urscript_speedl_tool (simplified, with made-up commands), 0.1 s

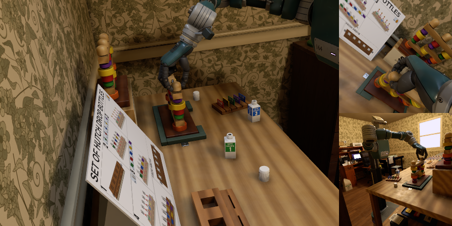R -17 392 955, 0 100 -2, -97 0 -25, 25, tips 14 27 124, 24 67 125, 6 66 125, -10 42 56, -22 42 51. Base. Camera 572, -5 45 89, 100 10 0

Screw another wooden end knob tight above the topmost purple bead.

speedl(in_tool([0.000, 0.000, 0.000, -0.03, 0.03, 1.78]), a=5)
rq_move(229)
set_thumb([0.000, 0.000, 0.000])
set_index([0.000, 0.000, 0.000])
set_middle([0.000, 0.000, 0.000])
set_ring([0.000, 0.000, 0.000])
set_little([0.000, 0.000, 0.000])
set_base([0.000, 0.000, 0.00])
